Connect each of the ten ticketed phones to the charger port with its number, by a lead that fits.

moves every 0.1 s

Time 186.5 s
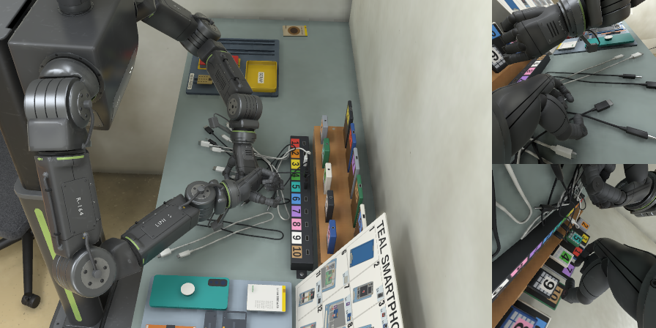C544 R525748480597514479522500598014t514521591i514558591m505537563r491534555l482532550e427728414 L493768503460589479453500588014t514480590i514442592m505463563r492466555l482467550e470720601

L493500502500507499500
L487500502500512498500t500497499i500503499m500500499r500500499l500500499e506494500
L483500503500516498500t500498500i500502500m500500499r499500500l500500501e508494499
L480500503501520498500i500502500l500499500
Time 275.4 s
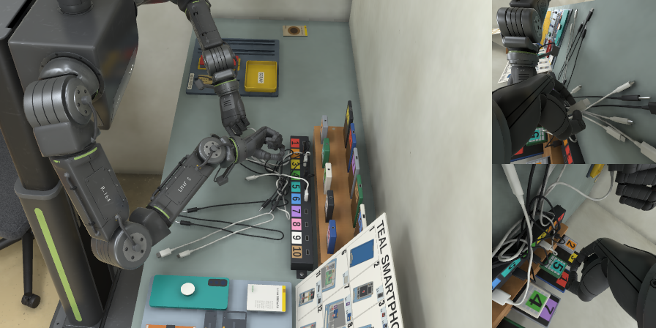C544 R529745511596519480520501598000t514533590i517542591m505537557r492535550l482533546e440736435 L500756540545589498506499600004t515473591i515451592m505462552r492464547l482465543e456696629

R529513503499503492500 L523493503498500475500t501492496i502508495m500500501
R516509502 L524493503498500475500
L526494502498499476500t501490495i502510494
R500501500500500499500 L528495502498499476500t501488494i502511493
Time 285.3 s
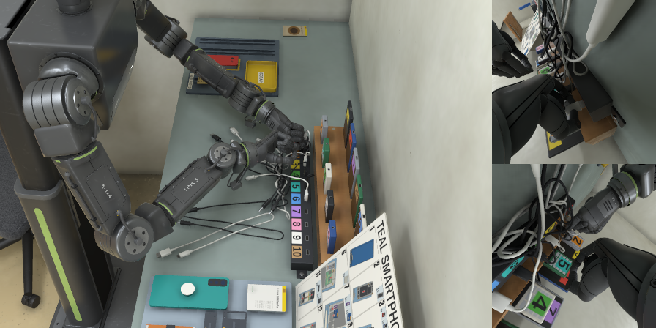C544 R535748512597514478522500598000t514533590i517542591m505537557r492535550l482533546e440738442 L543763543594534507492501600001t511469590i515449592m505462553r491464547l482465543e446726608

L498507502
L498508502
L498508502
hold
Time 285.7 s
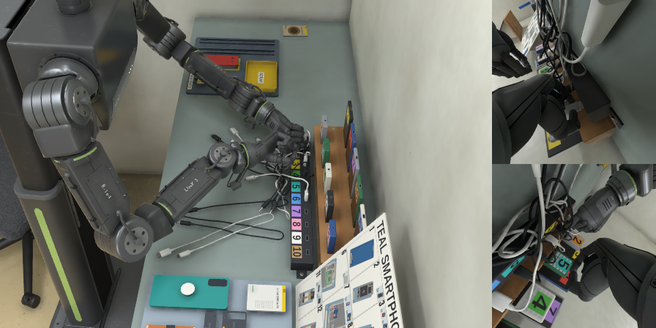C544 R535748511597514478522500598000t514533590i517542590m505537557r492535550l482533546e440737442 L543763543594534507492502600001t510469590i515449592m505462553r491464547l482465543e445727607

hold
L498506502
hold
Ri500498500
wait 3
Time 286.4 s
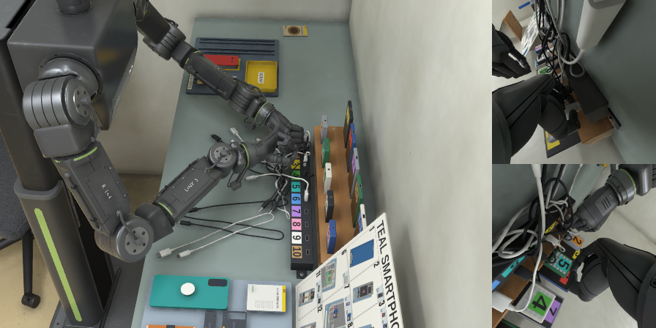C544 R535748512597514478522500598000t514533590i517542591m505537557r492535550l482533546e440738442 L543764543594534507491502600001t510469590i515449592m505462553r491464547l482465543e445727607

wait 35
Ri500499499
hold
hold
hold
hold
hold
hold
hold
hold
hold
hold
Ri500498499
hold
hold
hold
hold
hold
hold
hold
hold
hold
hold
hold
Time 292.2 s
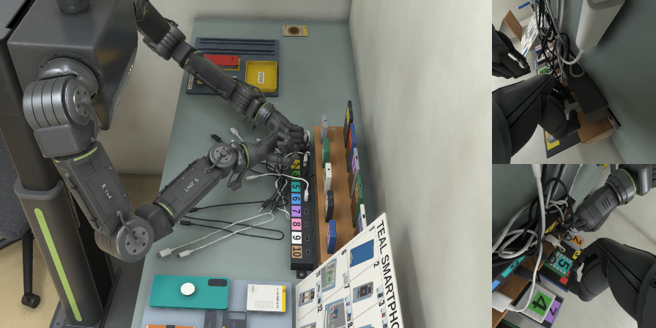C544 R535748512597514478522500598000t514533590i517542591m505537557r492535550l482533546e440738442 L543764543594534507491502600001t510469590i515449592m505462553r491464547l482465543e445727607

hold
hold
hold
hold
hold
hold
hold
Ri500499499
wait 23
Ri501498499
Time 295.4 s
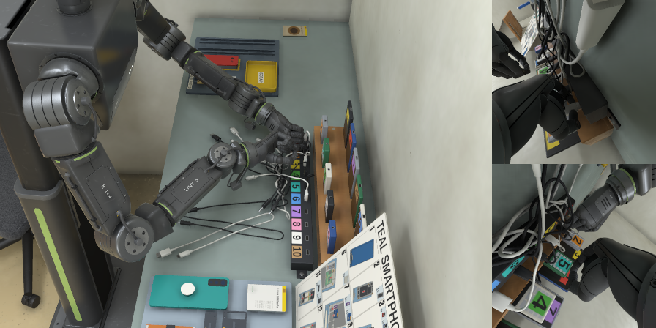C544 R535748512597514478522500598000t514533590i516543591m505537557r492535550l482533546e440738442 L543764543594534507491502600001t510469590i515449592m505462553r491464547l482465543e445727607

hold
Ri500498499
hold
hold
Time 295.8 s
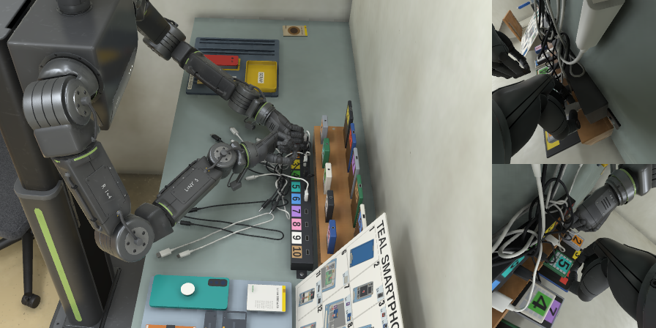C544 R535748512597514478522500598000t514533590i516542591m505537557r492535550l482533546e440738442 L543764543594534507491502600001t510469590i515449592m505462553r491464547l482465543e445727607

hold
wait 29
Ri501499499
hold
Rt501501499
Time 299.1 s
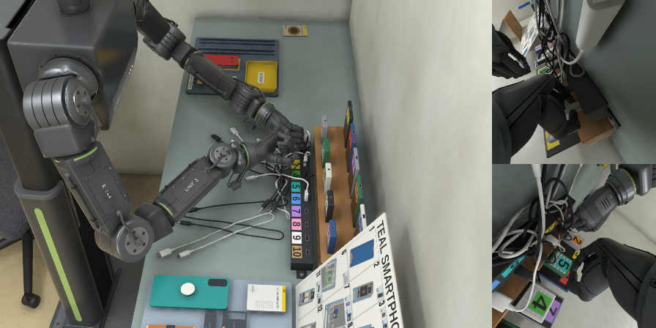C544 R535748512597514478522500598000t514533590i517543590m505537557r492535550l482533546e440738442 L543764543594534507491502600001t510469590i515449592m505462553r491464547l482465543e445727607

Ri500499500
hold
hold
Ri500498499
Rt500502499
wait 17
L499503501500500501500
L499501500499500501500
L499500500497501501500
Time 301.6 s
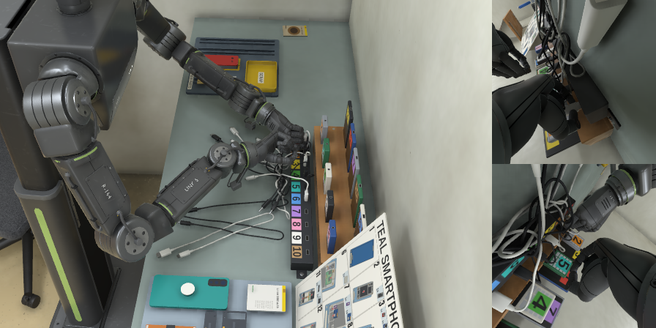C544 R535748512597514478522500598000t514533590i517542591m505537557r492535550l482533546e440738442 L543764543594535507491503600001t510469590i515449592m505462553r491464547l482465543e445727607

L499500499495502500500
Ri500498499 L498500500494504500500
L498501500494505500500
L498502501496506500500
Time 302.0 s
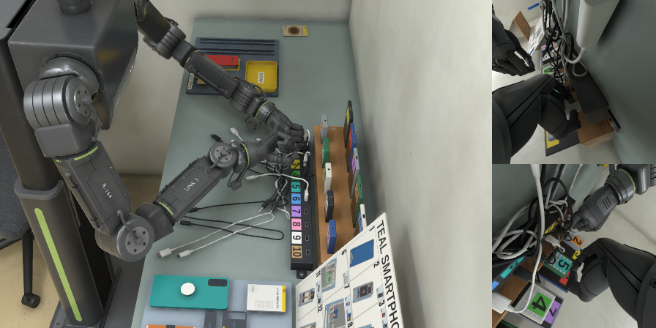C544 R535748512597514478522500598000t514533590i517542591m505537557r492535550l482533546e440738442 L543764543594535502495508600001t511469590i515449592m505462553r491464547l482465543e445727608

L499502500498506500500
L499502500500506499500
L499502500500506499500
L498502500500506500500
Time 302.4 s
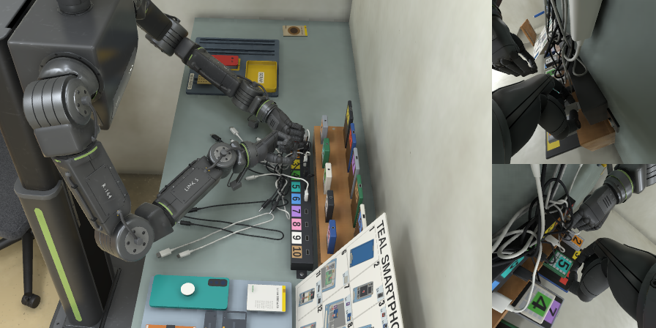C544 R535748512597514478522500598000t514533590i517542591m505537557r492535550l482533546e440738442 L543764543594534495502510599001t511469590i515449592m505462553r491464547l482465543e446725609

L498502500500507500500
L499503501500507500500
L499503501500506500500
L499503500500503500500
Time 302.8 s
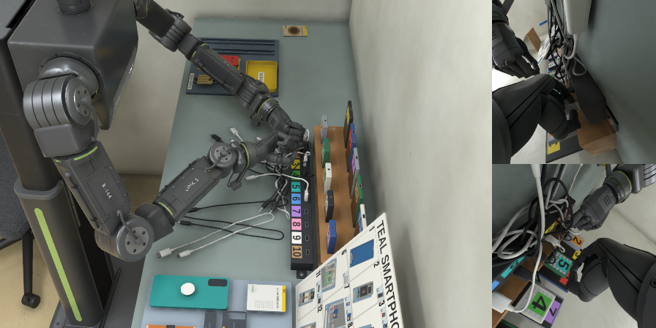C544 R535748512597514478522500598000t514533590i517542591m505537557r492535550l482533546e440738442 L543764543593534488509510599001t510469590i515449592m505462553r491464547l482465543e449723611

L498503500501500500500
hold
hold
L499503500500499500500
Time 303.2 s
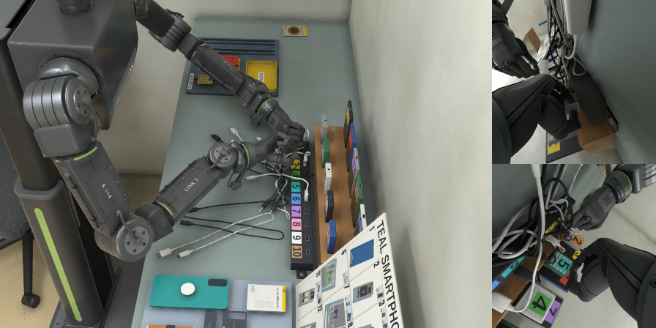C544 R535748512597514478522500598000t514533590i517542591m505537557r492535550l482533546e440738442 L543764543593534489508510599001t510469590i515449592m505462553r491464547l482465543e449723611

hold
hold
L498503500
hold
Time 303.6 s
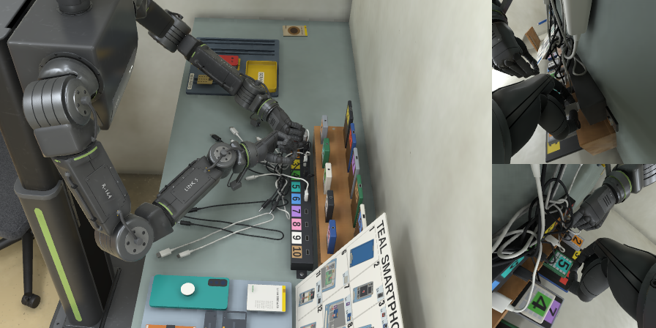C544 R535748512597514478522500598000t514533590i517542591m505537557r492535550l482533546e440738442 L543764543594534489508510599001t510469590i515449592m505462553r491464547l482465543e449723611

hold
hold
hold
hold
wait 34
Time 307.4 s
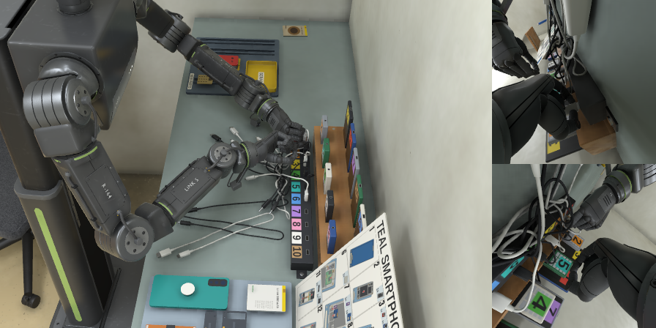C544 R535748512597514478522500598000t514533590i517542591m505537557r492535550l482533546e440738442 L543764543594534489507510599001t510469590i515449592m505462553r491464547l482465543e448723611

hold
hold
hold
hold
hold
hold
Ri500499499
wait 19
R492500500500508500500 L499501500t508475480i507528477
R485500500500516500500i500498500 L499499499t508477482i507527480
R479500500500522500500e474512535 L499498499t508478483i506526481
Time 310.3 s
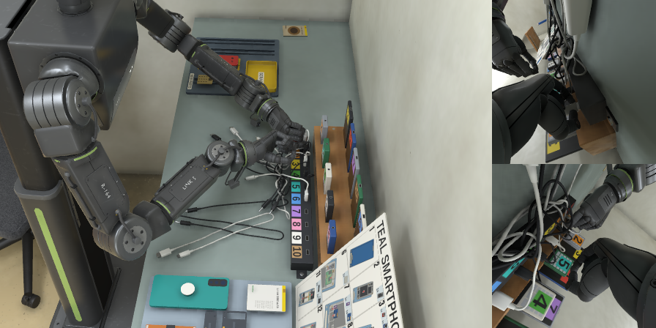C544 R534748512596514475525500597000t514533590i516542590m505537557r492535550l482533546e437739445 L543764543594534490507510599001t510469590i515449592m505462553r491464547l482465543e448723611

R478499500500523500500 L499496499t508479484i506525482
R484499500500517500500 L498496499501498500500t507479485i506525483
L498496499502496500500t506480486i505523485l500500499
L498496499503495500500t505484490i504518490m500499499
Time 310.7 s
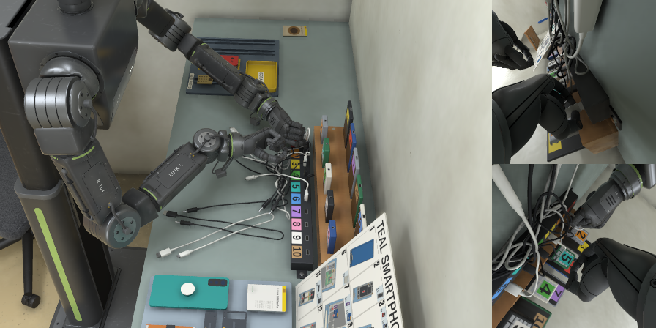C544 R528748511587514453547500588000t514533590i516542591m505537557r492535550l482533546e431742454 L543763543594534491506509599002t512471592i515452592m505462553r491464547l482465543e448723611

L499496498503494500500
L499496498503494500500t503487493i502512494
L499496498503493500500
Lm500501501
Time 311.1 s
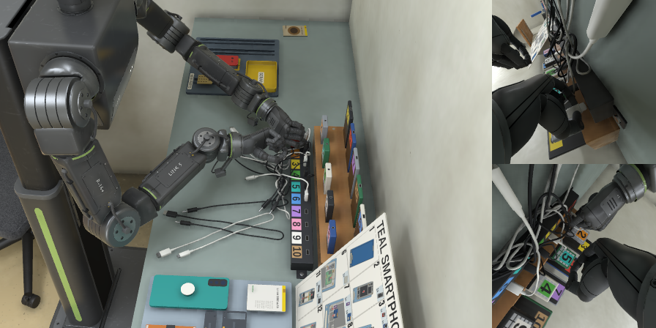C544 R528748511587514453548500588000t514533590i516542591m505537557r492535550l482533546e431742454 L543762543594535499499506600003t513473593i518453592m505461552r491464547l482465542e447724611

hold
hold
hold
R489498490501498502500 L498496500
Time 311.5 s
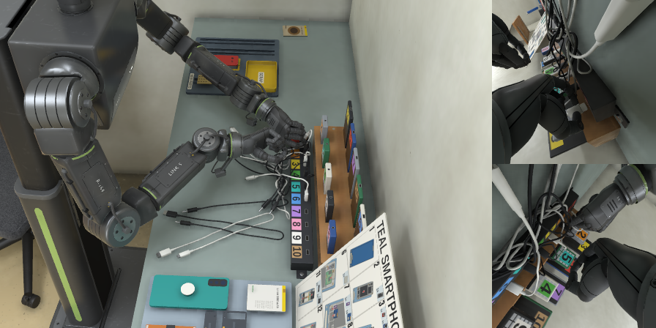C544 R528748511587514453548500588000t514533590i516542591m505537557r492535550l482533546e431742454 L543761543594535502497505600003t513473593i519453592m505462553r491464547l482465542e447724610

R479496480501495505500 L496491500t503487492i498510494
R469494471502493508500 L493485499t503488493i498510495
R464494468502492509500 L490480498501500501500i498509495
R460495469503491510500 L485478497501500506500
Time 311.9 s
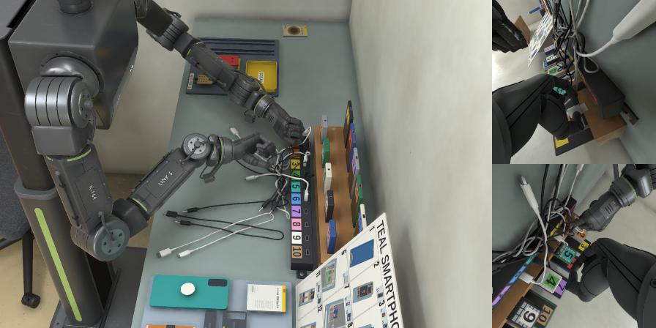C544 R520747504589521459542502591000t514533590i516542591m505537557r492535550l482533546e425741443 L542758543594535502497505600003t513473593i520453592m505462553r491464547l482465542e447722613

R456497474503490511500 L479479496501499511500
R454499482503489512500 L473485495501499517500e519465525
R452503490503489513500 L468491493501499521500i497509495e521466521
R452506499503489513500 L466496493502499523500t503486492i497510494e521468517
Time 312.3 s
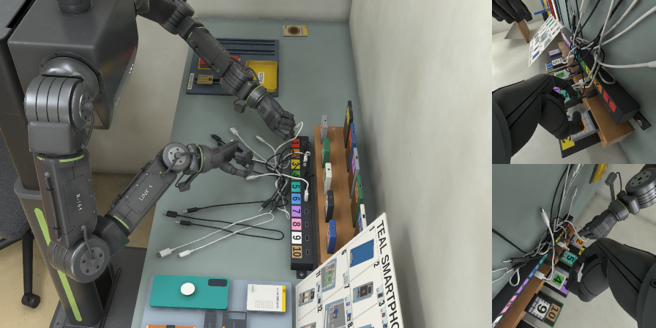C544 R506747497589534470530504595000t514533590i516542591m505537557r492535550l482533546e419736427 L534753541587549503495503600003t513473593i520453592m505462553r491464547l482465542e452713620

R452509506503489513500 L465498493502498524500t503484491i498512493e519473512
R453510511503489513500 L465498493502498525500t502487492i500510494e517478508
R453511514503489513500 L466498493502498525500t502489494i501510494
R454511514503489512500 L466499492502499525500t503488493i502511493
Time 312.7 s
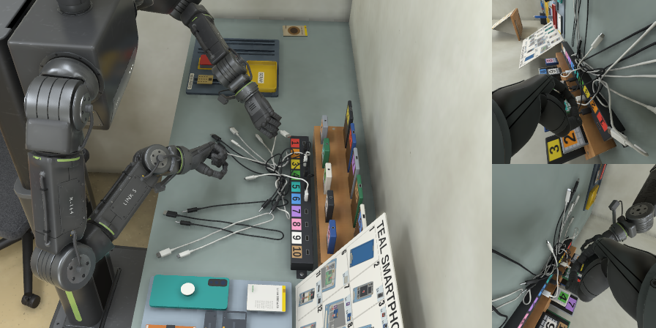C544 R492750500587546481519504598000t514533590i516542591m505537557r492535550l482533546e414732420 L524753539573568506492500600000t514466589i517458590m505462553r491464547l482465542e457705624

R454511514503489512500 L467499492502499525500t503487492i502512492
R454512514503489512500 L467499491502499525500t503486492
R462509511503491510500 L473498493501499521500
R476506507502494507500 L482499495t503487492m500500499
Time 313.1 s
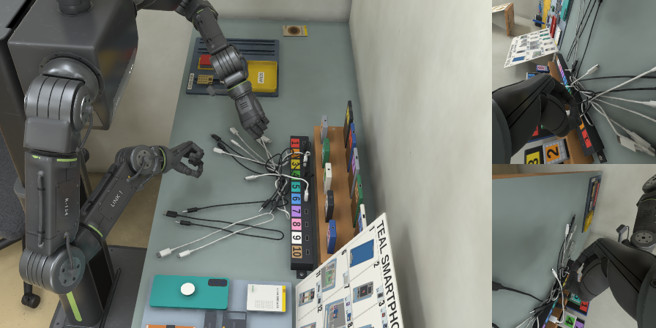C544 R477754505581558493507503600000t514533590i516542591m505537557r492535550l482533546e410730417 L513753537552585508491496600000t513466590i516458591m505462553r491464547l482465542e461702623

Lt502492495i501508495m500499498r500499498l500499499
L497499499500500502500t502498498i501503498
R499500500 Lt501500499i500501499m500500501r500499500l500500501
Lm500501503r500501503l501501502
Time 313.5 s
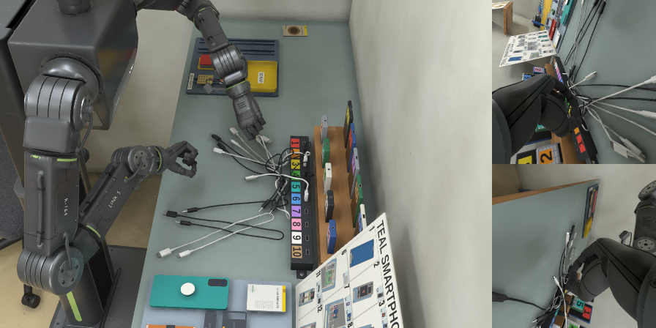C544 R473755506579561497503502600000t514533590i516542591m505537557r492535550l482533546e410730416 L509753536544589508491495600000t514466590i517458591m505462551r491463545l481464541e462702623

Lm500501504r500502504l501502503
L499499500499498500500t500499499i500499500m500501503
L500499501497494501500t500504500i499494501r500502502l501501503
L501498503495489502500i499493501m500501506r500502503l500501502
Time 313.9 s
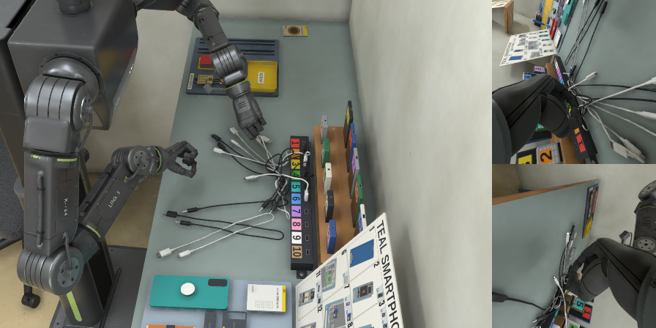C544 R473755506579561497503502600000t514533590i516542591m505537557r492535550l482533546e410730416 L509753536544589508490496599000t514468590i516456591m505463555r491465549l482466545e461702623

L502498504493484503500t500510501i498488501m500501506r500501505l500501505
L502498504492480504500t500504501i499494501m500501504
L502498504491478504500t500507500i499492500m500500502
L502498505491477504500t500505500i499495500m500499502r500500502
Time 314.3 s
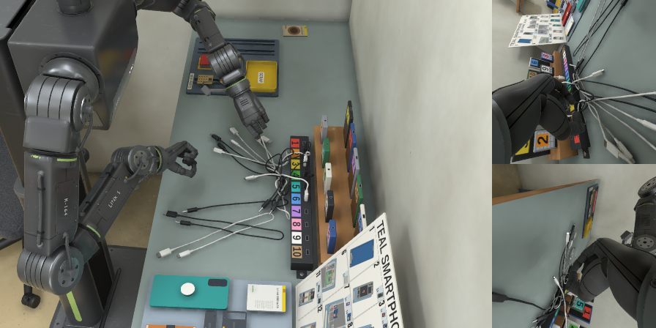C544 R473755506579561497503502600000t514533590i516542591m505537557r492535550l482533546e410730416 L510753537539592509473502596006t514475590i515447592m505464561r491467554l482467549e458704624

L503498505491477504500
L503499505491478504500r500500501
L503499505491478504500t500500501
L502499506491478504500t500499500i500501500
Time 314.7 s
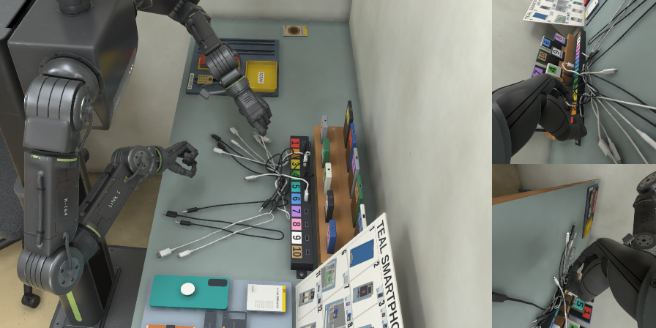C544 R473755506579561497503502600000t514533590i516542591m505537557r492535550l482533546e410730416 L511752539531595508446511584014t514479590i514442592m505463562r491467555l482467550e455707623

L502499506491477504500
L502500505491477504500
L503501505491477504500
L503501505491478504500
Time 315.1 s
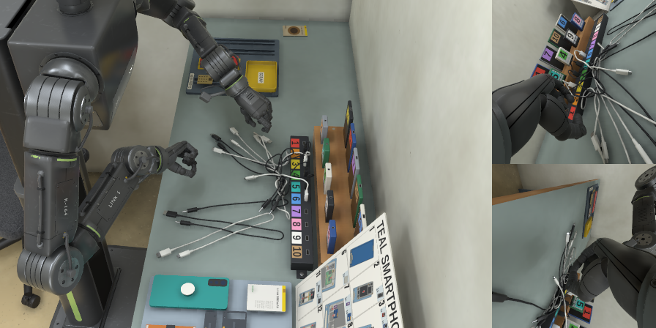C544 R473755506579561497503502600000t514533590i516542591m505537557r492535550l482533546e410730416 L512752541526597506428515568013t514478590i514443592m505463562r491467555l482467550e451711622

L503501506491478504500
L503501506491478504500
L502502506491477504500
L502502506491477504500
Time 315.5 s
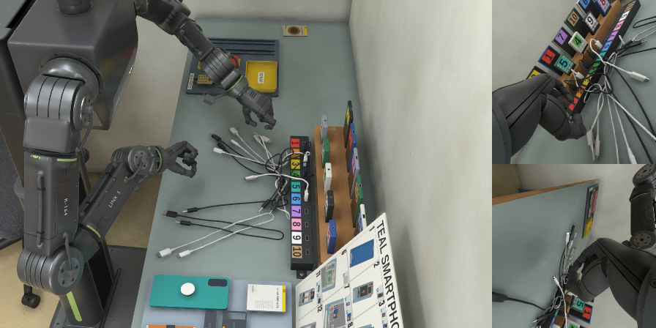C544 R473755506579561497503502600000t514533590i516542591m505537557r492535550l482533546e410730416 L513753543519598500412517543013t514478590i514443592m505463562r491467555l482467550e448715620

L502503505491477504500
L503503506491478504500e493512490
L502504505491478504500e493512490
L503503506491478504500
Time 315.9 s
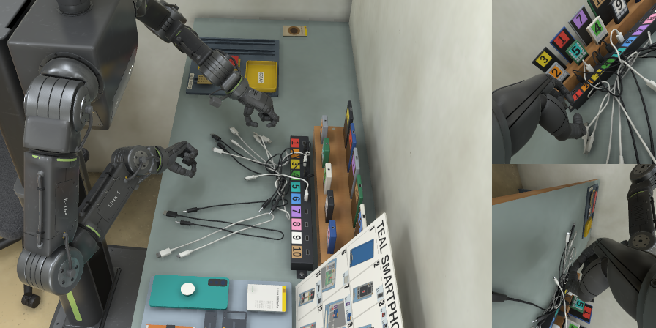C544 R473755506579561497503502600000t514533590i516542591m505537557r492535550l482533546e410730416 L514754545515599494403516518013t514478590i514443592m505463562r491467555l482467550e445720616

L502504506491477504500
L502504506491477504500
L502505506491477504500
L502506506491478504500i500501500
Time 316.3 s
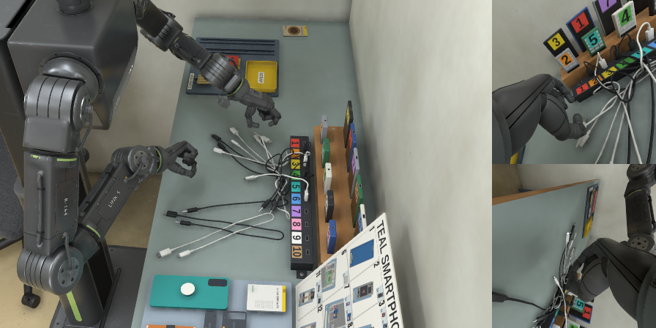C544 R473755506579561497503502600000t514533590i516542591m505537557r492535550l482533546e410730416 L515756546513598488401512494013t514478590i514443592m505463562r491467555l482467550e442724612

L502506506491478504500
L502505504491478504500e484522474
L503504503491479503500e461541437
L502506504491479504500e446549406
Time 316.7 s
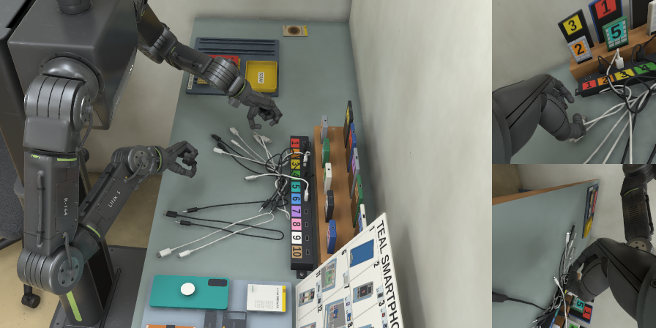C544 R473755506579561497503502600000t514533590i516542591m505537557r492535550l482533546e410730416 L516757548512597480405506468012t514478590i514444592m505463562r491467555l482467550e437731603

L501508507492478504500e446542393
L499511509492477505500e461525400
L500511508492477505500e476512415
L501511508492477505500e487504428
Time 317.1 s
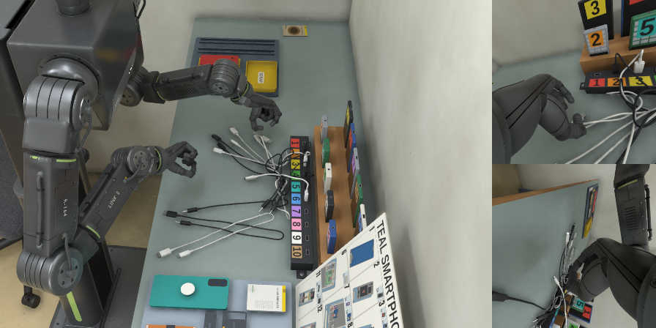C544 R473755506579561497503502600000t514533590i516542591m505537557r492535550l482533546e410730416 L517760550514595472418495444012t514478590i514444592m505463562r491467555l482467550e423743571

L501510507492478504500e494499439
L501508505493481503500e498497451
L501505503496487502500e500497468
L500502501498493501500
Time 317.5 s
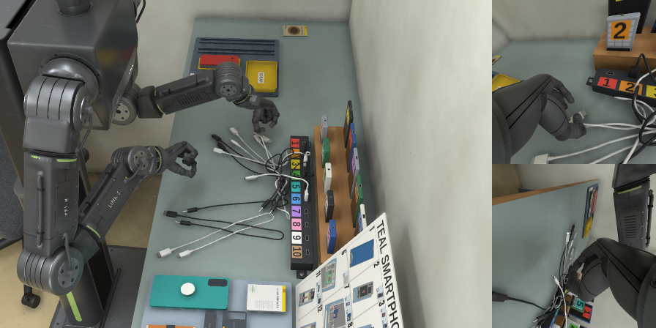C544 R473755506579561497503502600000t514533590i516542591m505537557r492535550l482533546e410730416 L517763551516593467431487429012t514478590i514444592m505463562r491467555l482467550e422742554

L500500501
hold
hold
hold
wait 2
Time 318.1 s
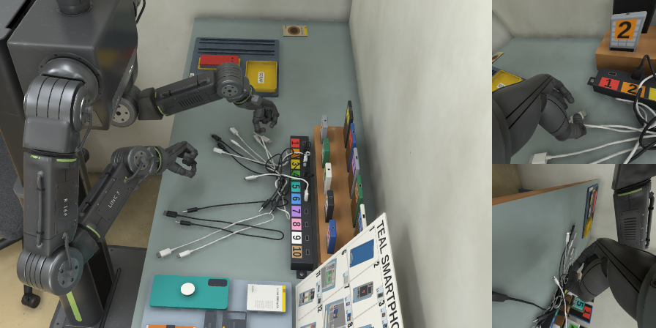C544 R473755506579561497503502600000t514533590i516542591m505537557r492535550l482533546e410730416 L518763552517593467434486426012t514478590i514444592m505463562r491467555l482467550e422742552

L500500501
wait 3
L499507501e498501509
L499514501e497502518
L498521501e496503526
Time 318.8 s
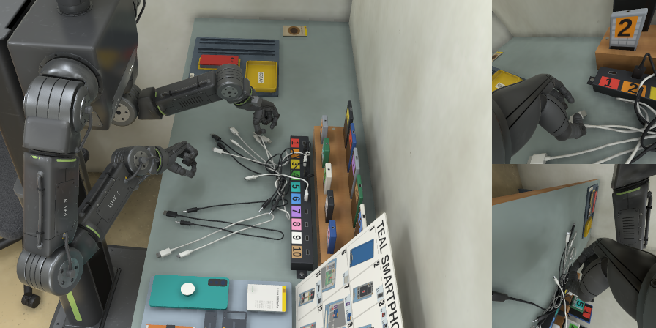C544 R473755506579561497503502600000t514533590i516542591m505537557r492535550l482533546e410730416 L518765552517593467434486426012t514478590i514444592m505463562r491467555l482467550e422742555

L498522501e497502527
L498520501e497501520
L499517501
L499513501
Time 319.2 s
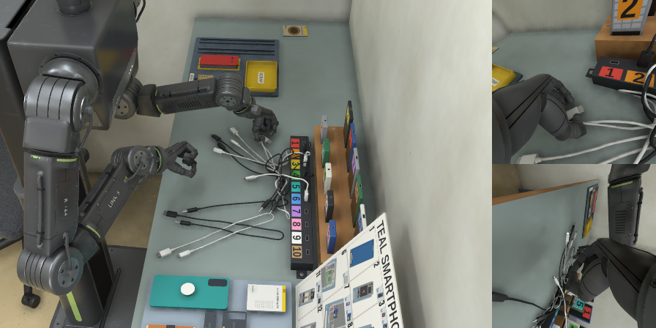C544 R473755506579561497503502600000t514533590i516542591m505537557r492535550l482533546e410730416 L517772552517593467434486426012t514478590i514444592m505463562r491467555l482467550e421743562

L499510500
hold
Lt501499500
hold
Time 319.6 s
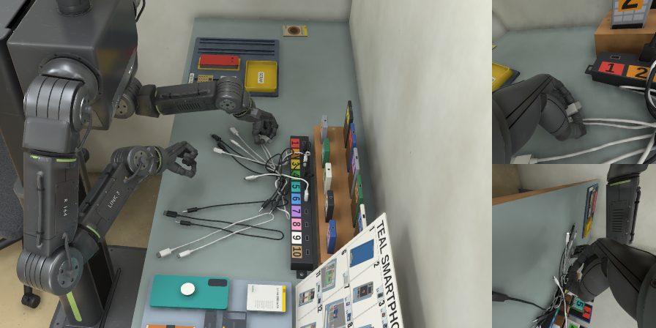C544 R473755506579561497503502600000t514533590i516542591m505537557r492535550l482533546e410730416 L517774552517593467434486426012t514478590i514444591m505463562r491467555l482467550e420743562

Lt501497500i500503500
Lt500495500i500505500
hold
Li501504500
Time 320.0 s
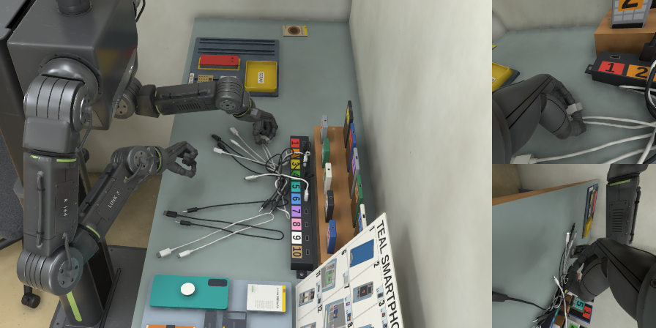C544 R473755506579561497503502600000t514533590i516542591m505537557r492535550l482533546e410730416 L517774552517593467434486426006t515474590i515448591m505463562r491467555l482467550e420743562

Li501504500
Lt500498500i500499500
Lt500500499i500502499
Lt500496498i500505498m500500498r500499498l501500499
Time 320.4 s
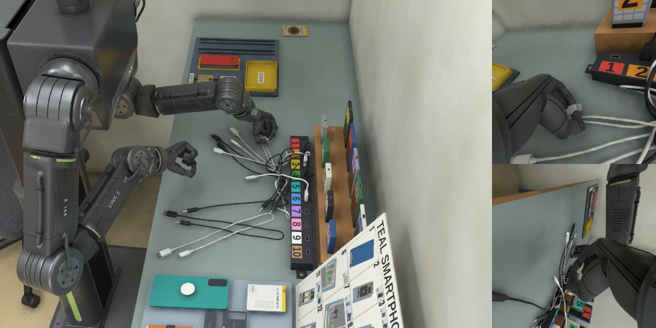C544 R473755506579561497503502600000t514533590i516542591m505537557r492535550l482533546e410730416 L517774552517593467434486426005t515473590i515449591m505463562r491467555l482467550e420743562

Lt500493497i501509497m500500497r500500497l501500498
Lt501492497
Lm500500497r500500498l501500498
Lt501491496i502509496r500500498l501500498
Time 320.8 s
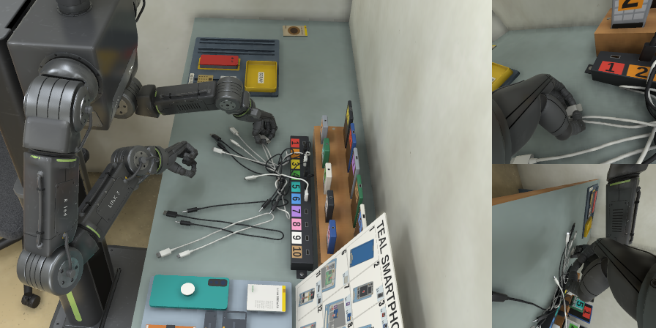C544 R473755506579561497503502600000t514533590i516542591m505537557r492535550l482533546e410730416 L517774552517593467434486426004t515473590i515450592m505463559r492466553l482467548e420743562

Lm500500497r500500498
Lr500500498l500500498
hold
Lm500500498r500500498l500500498
